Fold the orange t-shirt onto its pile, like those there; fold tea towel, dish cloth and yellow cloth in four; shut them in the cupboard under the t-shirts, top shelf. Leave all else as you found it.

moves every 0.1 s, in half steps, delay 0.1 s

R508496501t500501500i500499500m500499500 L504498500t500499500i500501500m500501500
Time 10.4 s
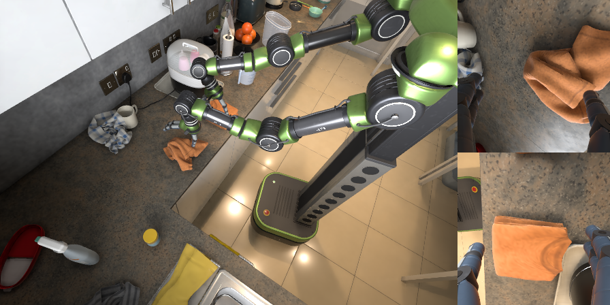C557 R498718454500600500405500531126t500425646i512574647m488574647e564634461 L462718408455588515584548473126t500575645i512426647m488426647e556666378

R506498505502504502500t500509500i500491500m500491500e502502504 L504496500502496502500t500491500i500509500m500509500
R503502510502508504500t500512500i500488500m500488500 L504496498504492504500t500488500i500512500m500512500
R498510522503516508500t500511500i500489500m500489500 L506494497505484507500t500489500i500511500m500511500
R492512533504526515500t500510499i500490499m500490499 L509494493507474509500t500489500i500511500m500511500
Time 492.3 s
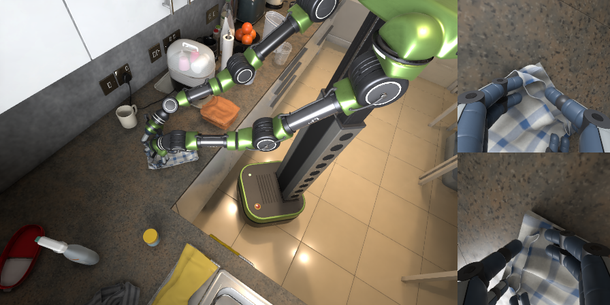C557 R424739410471595485564531570029t500476645i512522647m488523647e527660460 L432739386468595495411472536028t500523645i512478647m488478646e551668379

R479492492497502512500 L477494491497500512500
R485486494497502510500e461444486 L481486492497500510500
R490478497497500508500e487480494 L489480495497500508500
R498472500e519528508 L496474498497500506500
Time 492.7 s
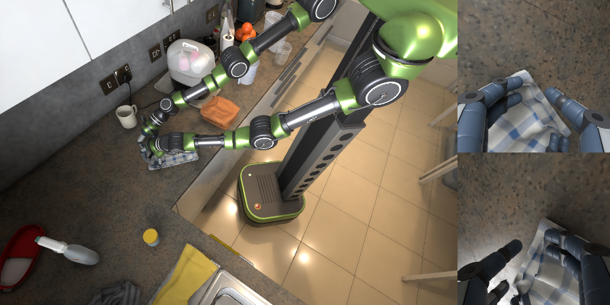C557 R419738408465592483563536569029t500476645i512522647m488523647e520650457 L428738384462592493413467536028t500523645i512478647m488478646e548665379

R508468503e538556516 L504470502
R513464507 L511468505500500500500
R517464508 L513466506500500498500
R517464506500502498500 L514466504
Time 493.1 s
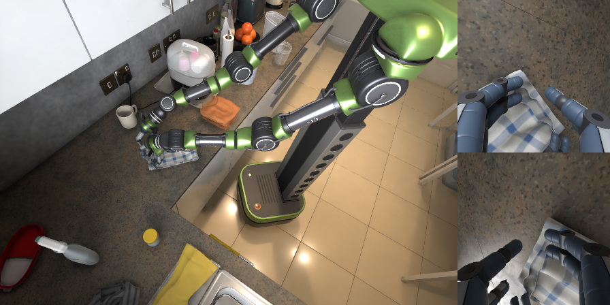C557 R419733409464592483562537569029t500476645i512522647m488523647e525657460 L428733384461592493413466536028t500523645i512478647m488478646e550667379

R516466504 L514468504500500496500
R516468504502500496500 L514470504
R514474504 L510474503
R510478503 L510480503
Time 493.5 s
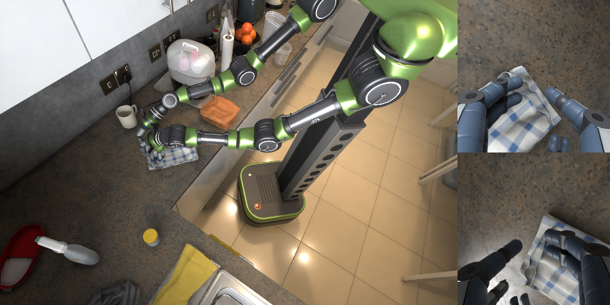C557 R421728410466592484563536569029t500476645i512522647m488523647e530663462 L430728385462592493413467536028t500523645i512478647m488478646e552670379

hold
hold
hold
hold
R517490506502498498500t500497500i500503500m500503500 L513490489500498498500t500504500i500497500m500497500
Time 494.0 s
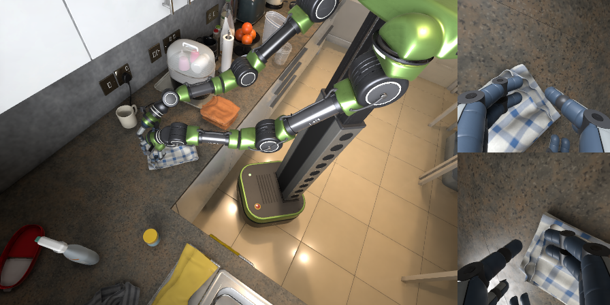C557 R422726410466593484563535569029t500476645i512522647m488523647e532664462 L431726385463592493413467536028t500523645i512478647m488478646e553671379

R537480510504494498500 L525482475503496494500
R564468519506490497500i500503500 L543472454503494492500t500503500
R584458525508486497500 L559464440503492488500
R595452529511486495500 L568458431503490488500m500499500
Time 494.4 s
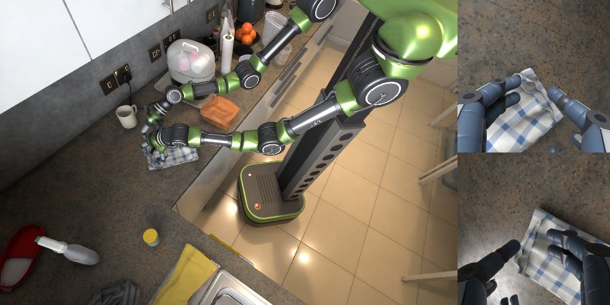C557 R429723412468593485561533573034t500474645i512525647m488525647e537669464 L435723380466594493411470534034t500527645i512475647m488475646e556673378

R597450531513484493500 L570458429504488486500
R597452531513484493500 L568460429504488486500
R595454533513484493500 L566462429504488486500
R597458535513484493500 L568464431504490486500
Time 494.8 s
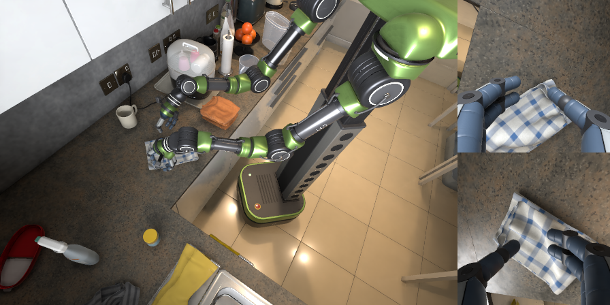C557 R446714417472595489554525580035t500474645i512525647m488525647e549678469 L448716368473596494407476527035t500527645i512475647m488475646e564677374

R597460537513482495500 L571470435503490488500
R598464543511482495500 L573476440503490488500
R597468547509482495500 L575482444503488490500
R595472551509482495500 L576486448503488490500
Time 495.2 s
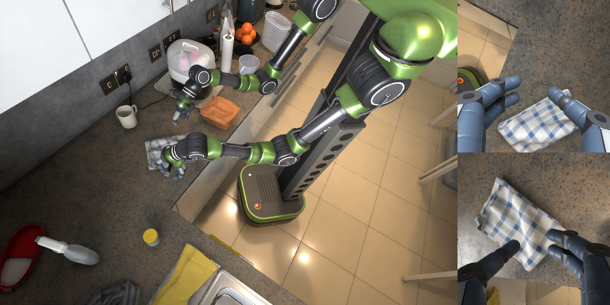C557 R463707424475596493546519587035t500474645i512525647m488525647e560684473 L460711356480598494404482520035t500527645i512475647m488475646e570681370

R595476553509482495500 L578492450503488492500
R595478555506482497500 L578494452505488492500
R594480557506480497500 L578496452505488492500
R594480557506480497500 L577498454505488492500
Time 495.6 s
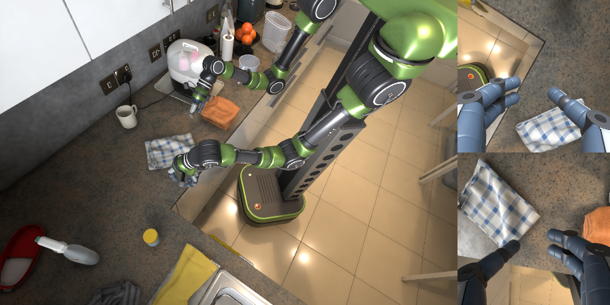C557 R479703434477597494537514592035t500474645i512525647m488525647e571688478 L474710347485599496402486513035t500527645i512475647m488475646e578684368

R593480554506482497500 L575498454503490492500
R577482547506484497500 L562498463503492494500
R559486535504488496500 L547498471503494494500
R532492520 L528498485500496496500
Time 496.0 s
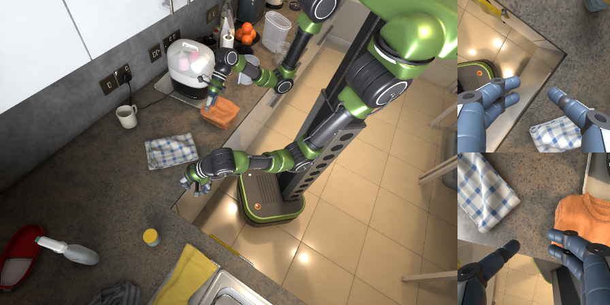C557 R495700443479598496527510596035t500474645i512525647m488525647e583690483 L486709339489599497401489506035t500527645i512475647m488475646e585686368

hold
hold
hold
hold
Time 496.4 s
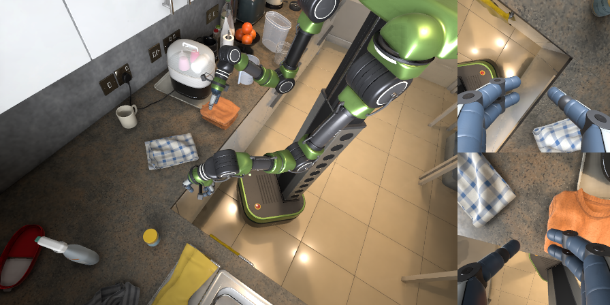C557 R497699445480598496525509596035t500474645i512525647m488525647e585690484 L488709338490600497401491505035t500527645i512475647m488475646e587687367

hold
B504504500
B510511501
B517519502
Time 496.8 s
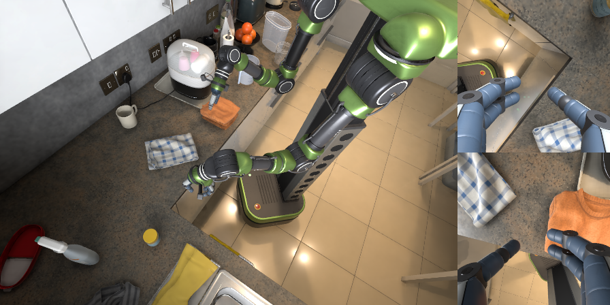C557 R497699444480598496525509596035t500474645i512525647m488525647e584690483 L488709337490599497401490505035t500527645i512475647m488475646e586687367

R497502492 B524527502
B531534503
B536540503
B540545504
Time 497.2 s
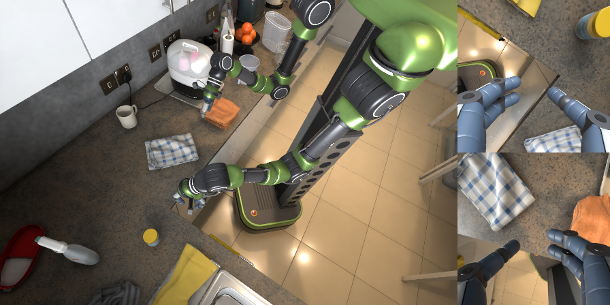C557 R488699429480598496524509597035t500474645i512525647m488525647e576690471 L480709322490599497401491504035t500527645i512475647m488475646e579686354

B542548504
B544550504
B546551504
B546551505
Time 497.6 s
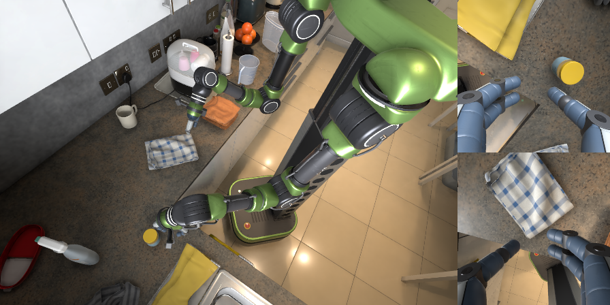C557 R473699403480598496523509597035t500474645i512525647m488525647e562690447 L466709297491600497400491503035t500527645i512475647m488475646e566686331

B544549505
B541546504
B538542503
B533537503
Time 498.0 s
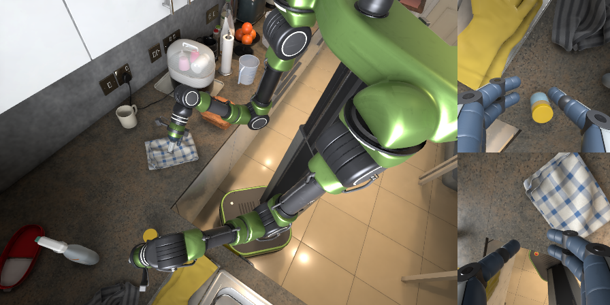C557 R459699377480598496522509597035t500474645i512525647m488525647e547690423 L453710270491600497400491502035t500527645i512475647m488475646e552687306

B528531503
B521523502
B514516501
B507508501
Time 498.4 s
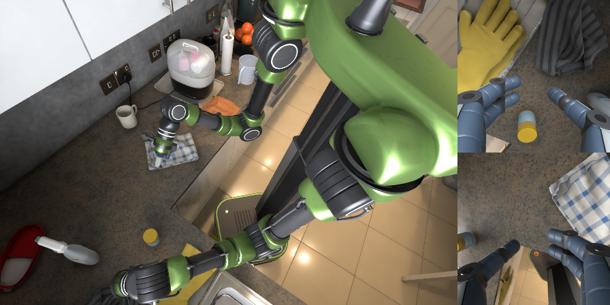C557 R451699362480598496521509597035t500474645i512525647m488525647e538690407 L446710255491600497400491501035t500527645i512475647m488475646e544687291

hold
hold
hold
hold
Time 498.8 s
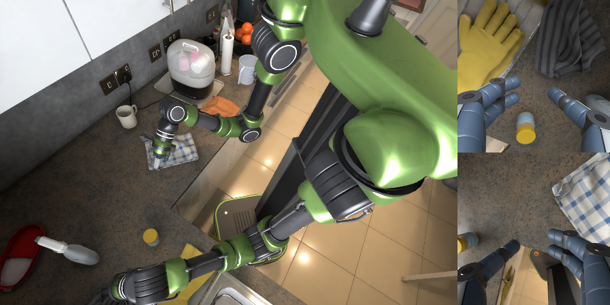C557 R451699362480598495521509597035t500474645i512525647m488525647e536690404 L446709255491600497400491501035t500527645i512475647m488475646e543687288

hold
hold
hold
hold
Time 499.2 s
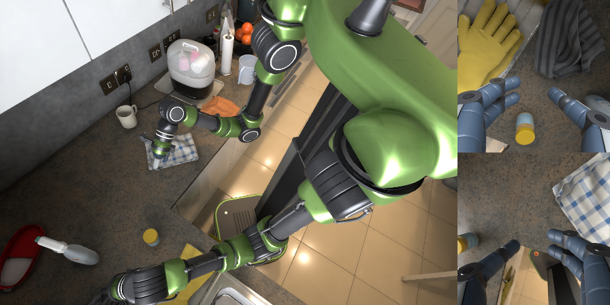C557 R450699361480598495521509597035t500474645i512525647m488525647e536690404 L445709254491600497400491501035t500527645i512475647m488475646e542686288

hold
L500508500
L496524498500498498500
L492544495502496496500
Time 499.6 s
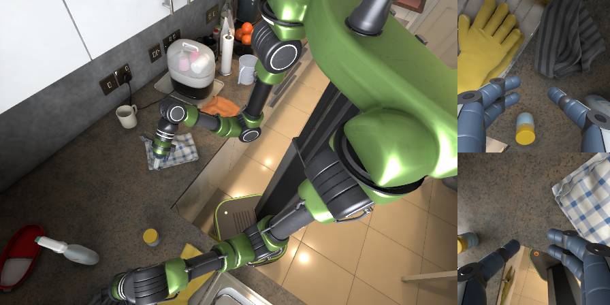C557 R450699362480598495521509597035t500474645i512525647m488525647e536690404 L445710254491600497400491501035t500527645i512475647m488475646e542687288

L491558493502494496500
L491568493503494494500
L491572491501494494500
L493572493500494496500
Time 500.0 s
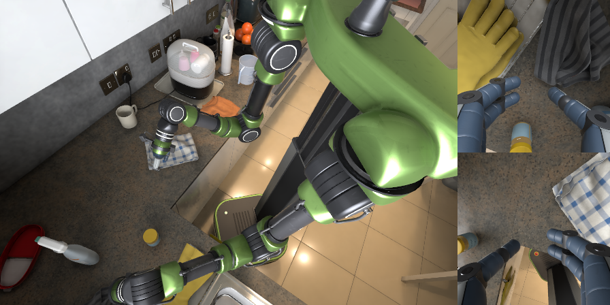C557 R450699361480598495521509597035t500474645i512525647m488525647e536690404 L443721253494600498400494498035t500527645i512475647m488475646e542686288

L494572495500496498500
L496572498500496498500
L498568498
L500558500
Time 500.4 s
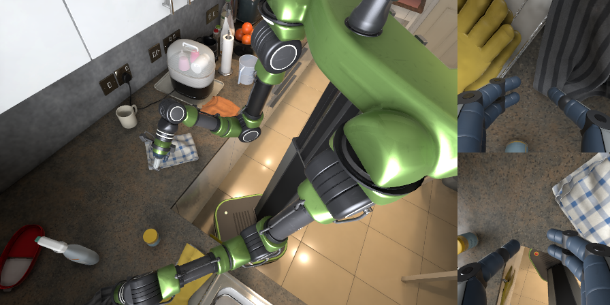C557 R450699361480598495521509597035t500474645i512525647m488525647e536690404 L442734252497600499400497495035t500527645i512475647m488475646e541686288

L502542500
L502528500
L502516500
L502508500
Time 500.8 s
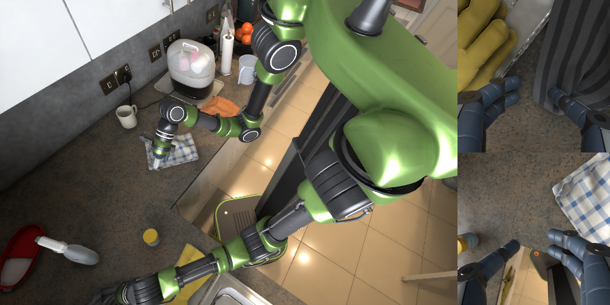C557 R450699361480598495521509597035t500474645i512525647m488525647e536690404 L442742252497600498400497494035t500527645i512475647m488475646e541686288

hold
L502500502
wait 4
L502500500
L502502500
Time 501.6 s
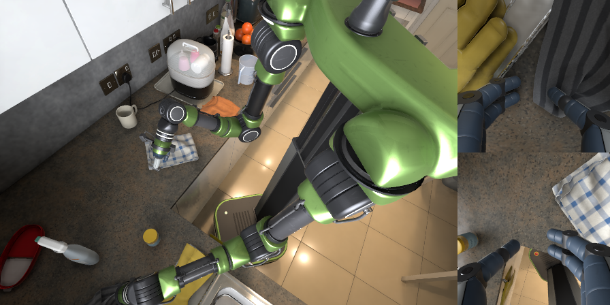C557 R450699361480598495521509597035t500474645i512525647m488525647e536690404 L442743252497600498400497494035t500527645i512475647m488475646e541686288

hold
L502502500
hold
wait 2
L502502500
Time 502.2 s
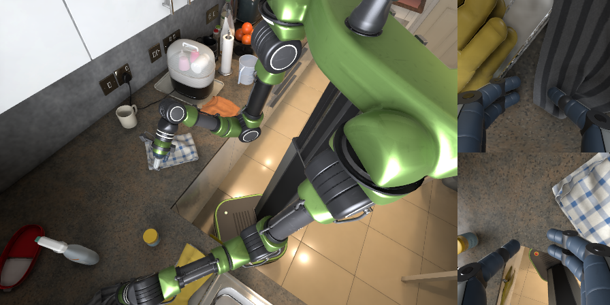C557 R450699362480598495521509597035t500474645i512525647m488525647e536690404 L442743252497600498400497494035t500527645i512475647m488475646e541686288

Li500499500
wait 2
L500502502t500495500i500505500m500504500
L498502502
L496502502t500495500
L494502499t500495500i500505500m500504500
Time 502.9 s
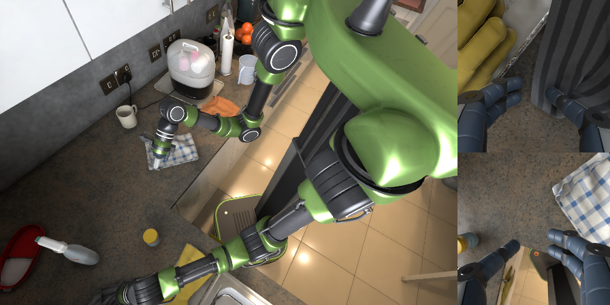C557 R450699361480598495521509597035t500474645i512525647m488525647e536690404 L442743252497600498400497494028t500523645i512478646m488477646e541686287

L494502499t500495500i500504500
L494502499t500495500i500504500m500504500
L496502502t500495500i500504500
L496502502t500496500i500504500m500504500
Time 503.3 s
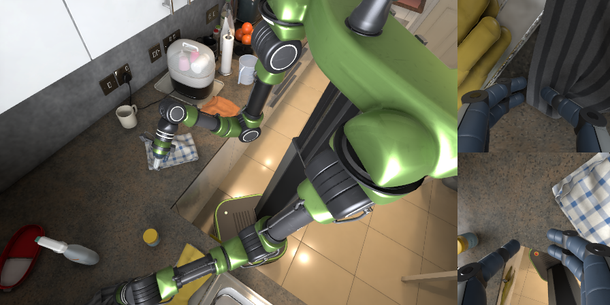C557 R450699362480598495521509597035t500474645i512525647m488525647e536690404 L440743252497600498400496494018t500517645i512483646m488481646e540686287

L496502502t500496500i500504500
L496502500t500496500i500504500m500504500
L496502500t500496500i500504500
L496504502t500496500i500504500m500503500
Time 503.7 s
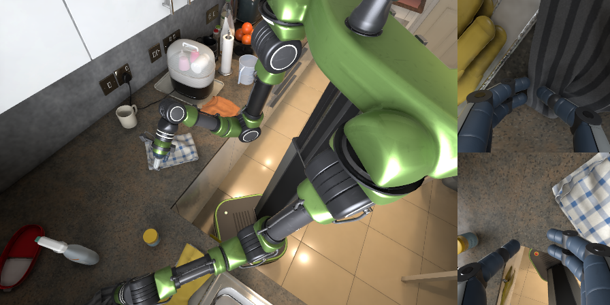C557 R450699361480598495521509597035t500474645i512525647m488525647e536690404 L439743252496600498400496494008t500512645i512488646m488485646e539685287

L496504502t500496500i500505500m500504500
L496504502t500497501m500503501
Lt500497501i500505500m500503501
Lt500497501i500505500m500504501
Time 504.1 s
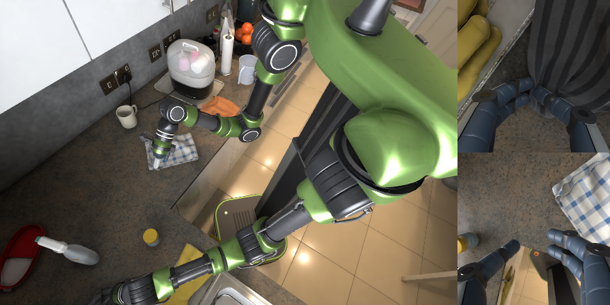C557 R450699362480598495521509597035t500474645i512525647m488525647e536690404 L438743252496600498400496494000t500507645i512492647m488488646e537685286

Lt500496500i500505500m500505500
Lt500497500i500506500m500506500
Lt500500499i500507499m500506500
Lt500500499i500503498m500507499
Li500503498m500508499
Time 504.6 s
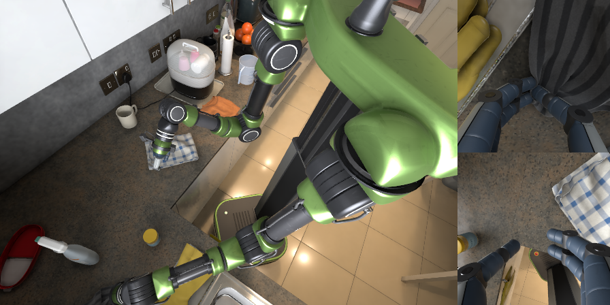C557 R450699362480598495521509597035t500474645i512525647m488525647e536690404 L438743252496600498400496494000t500507646i512495648m488494648e537685286

Lt500488495i500511495m500509496
Lt500478488i500519491m500516491
Lt500470481i500525486m500522486
hold
hold
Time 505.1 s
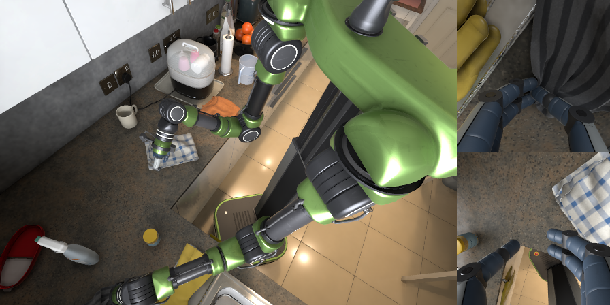C557 R450699362480598495521509597035t500474645i512525647m488525647e536690404 L437743252496600498400496495000t500506645i512496647m488496647e537685286

Lm500521488
L504502500
L504496502
L504488502
L504478502
L504466502
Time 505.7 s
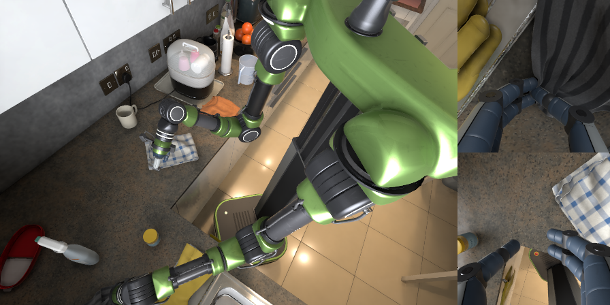C557 R450699361480598495521509597035t500474645i512525647m488525647e536690404 L438743252497600498400497494000t500505645i512496647m488496646e537685286

L504458504
L506454505
L504454504
L504462504
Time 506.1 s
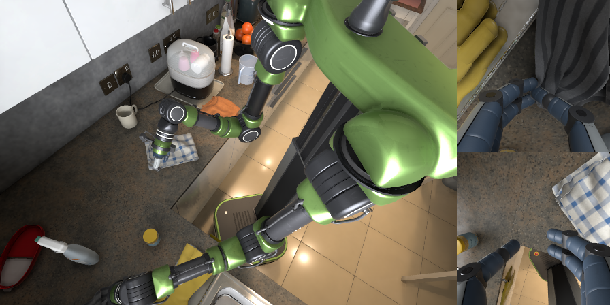C557 R450699361480598495521509597035t500474645i512525647m488525647e536690404 L438736252496600498400496494000t500505645i512496647m488496646e538685287

L502476502
hold
hold
hold
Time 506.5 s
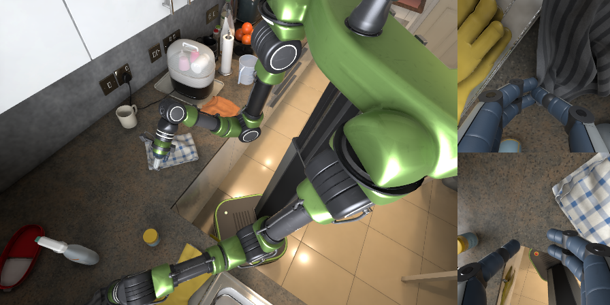C557 R450699361480598495521509597035t500474645i512525647m488525647e536690404 L438732252497600498400497494000t500505645i512496647m488496646e538685287

L504490502
L504482504500502502500
L503468508500504502500
L505460511500506502500
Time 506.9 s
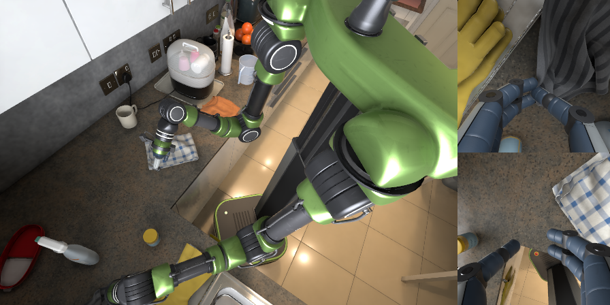C557 R450699361480598495521509597035t500474645i512525647m488525647e536690404 L439730253496600498400496495000t500505645i512496647m488496646e538685287

L505452511500506502500
L505452511500506504500
L505450511500508504500
L505450511
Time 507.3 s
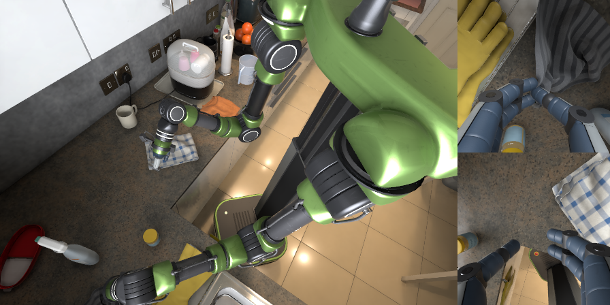C557 R450699361480598495521509597035t500474645i512525647m488525647e536690404 L439722254494600498400494499000t500505645i512496647m488496646e538685287

L505450511500506502500
L505450511498506502500
L505452511498508502500
L505450511498508504500
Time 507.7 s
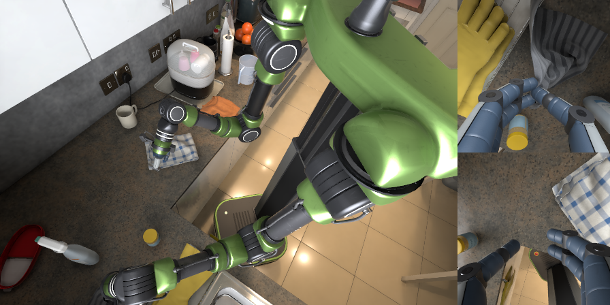C557 R450699361480598495521509597035t500474645i512525647m488525647e536690404 L439713256493600498400493503000t500505645i512496647m488496646e538685287

L507450511500506504500
L505452511500506502500
L505460511500506502500
L503470508
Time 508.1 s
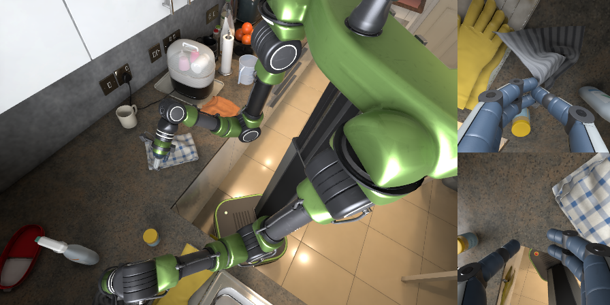C557 R450699361480598495521509597035t500474645i512525647m488525647e536690404 L440705258491600497401491507000t500505645i512496647m488496646e537685287

L504482504
hold
hold
hold
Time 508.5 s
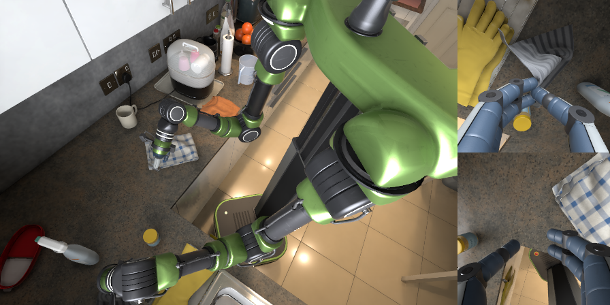C557 R450699361480598495521509597035t500474645i512525647m488525647e536690404 L440702259490599497401490509000t500505645i512496647m488496646e536685287

hold
hold
hold
hold
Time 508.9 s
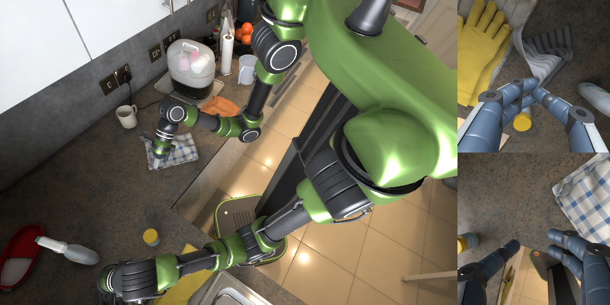C557 R450699361480598495521509597035t500474645i512525647m488525647e536690404 L440702258490599497401490508000t500505645i512496647m488496646e536685287

hold
hold
hold
hold
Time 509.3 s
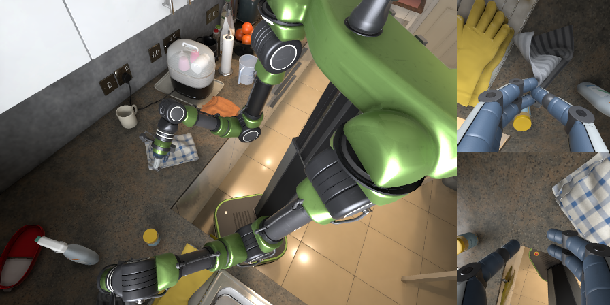C557 R450699361480598495521509597035t500474645i512525647m488525647e536690404 L440702258490599497401490508000t500505645i512496647m488496646e536685287

hold
hold
hold
hold
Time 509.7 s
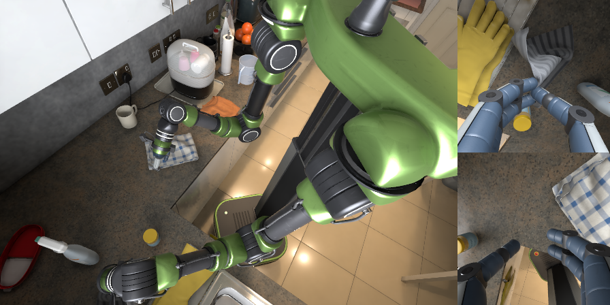C557 R450699361480598495521509597035t500474645i512525647m488525647e536690404 L440702258490599497401490508000t500505645i512496647m488496646e536685287

hold
hold
hold
hold
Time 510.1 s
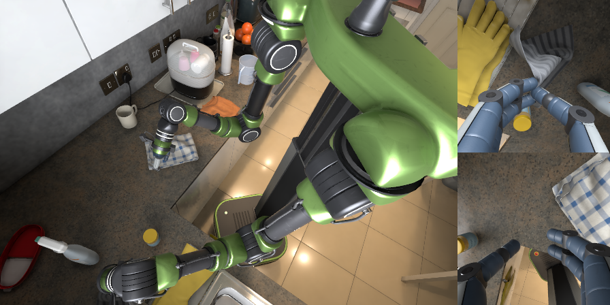C557 R450699361480598495521509597035t500474645i512525647m488525647e536690404 L440702258490599497401490508000t500505645i512496647m488496646e536685287

hold
hold
hold
hold
hold
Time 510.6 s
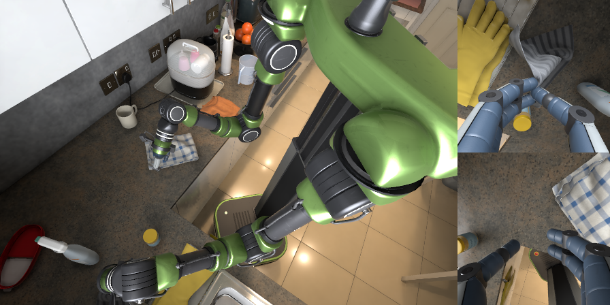C557 R450699361480598495521509597035t500474645i512525647m488525647e536690404 L440702258490599497401490508000t500505645i512496647m488496646e536685287

hold
hold
hold
hold
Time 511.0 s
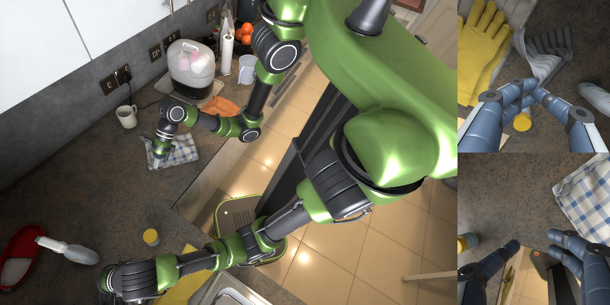C557 R450699361480598495521509597035t500474645i512525647m488525647e536690404 L440702258490599497401490508000t500505645i512496647m488496646e536685287

hold
hold
hold
hold
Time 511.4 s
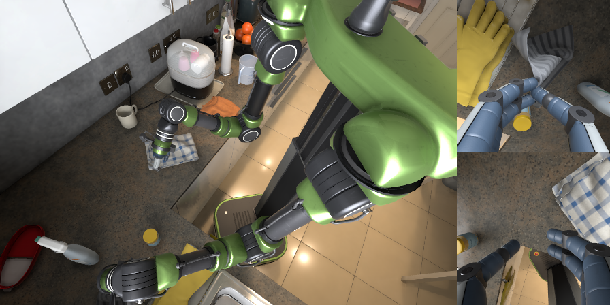C557 R450699361480598495521509597035t500474645i512525647m488525647e536690404 L440702258490599497401490508000t500505645i512496647m488496646e536685287

hold
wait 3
L502488504500502502500
L501476508498506504500
L501456512497508506500
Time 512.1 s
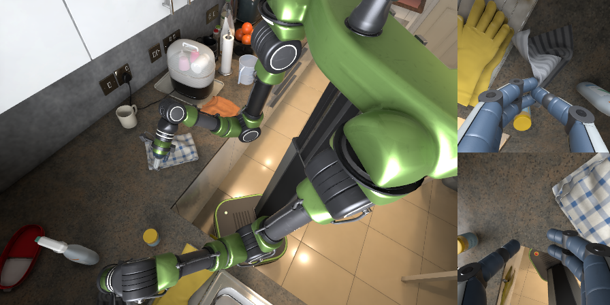C557 R450699361480598495521509597035t500474645i512525647m488525647e536690404 L440701259490599497401490509000t500505645i512496647m488496646e536685287

L500442516495512508500
L500432518495514510500
L498430520495514510500
L498430520495514511500
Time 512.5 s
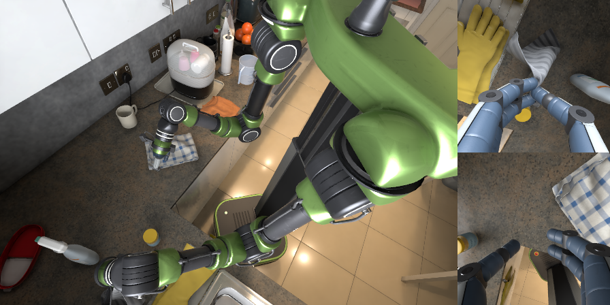C557 R450699361480598495521509597035t500474645i512525647m488525647e536690404 L440691261484599495402485517000t500505645i512496647m488496646e535684287

L498430518495514511500
L500430518495514511500
L500430518495514511500
L500430518494514513500
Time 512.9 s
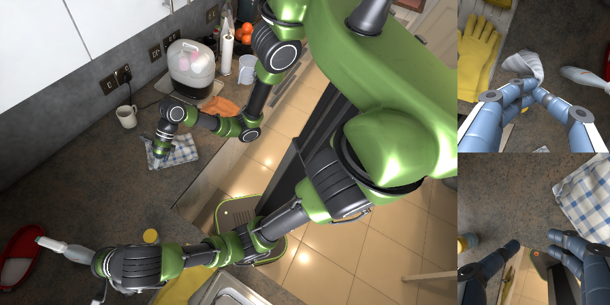C557 R450699361480598495521509597035t500474645i512525647m488525647e536690404 L439679264477597494405479525000t500505645i512496647m488496646e532683286

L500430518494516513500
L502432516494516513500
L502432516494514513500
L501444512495512511500
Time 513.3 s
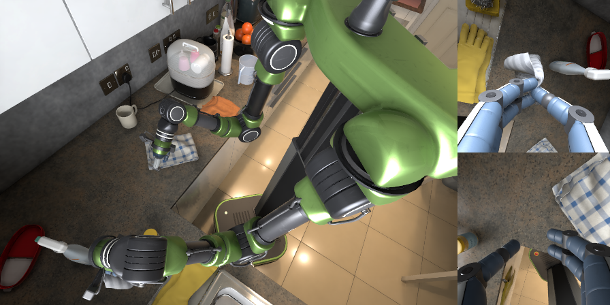C557 R450699361480598495521509597035t500474645i512525647m488525647e536690404 L438667267468595493410473535000t500505645i512496647m488496646e529681285

L501458510495510508500
L501476506
L502488504500502502500
hold
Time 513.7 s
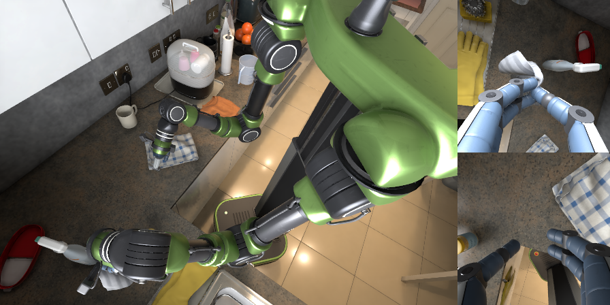C557 R450699361480598495521509597035t500474645i512525647m488525647e536690404 L438660269464593492414470540000t500505645i512496647m488496646e526680284

hold
hold
hold
hold
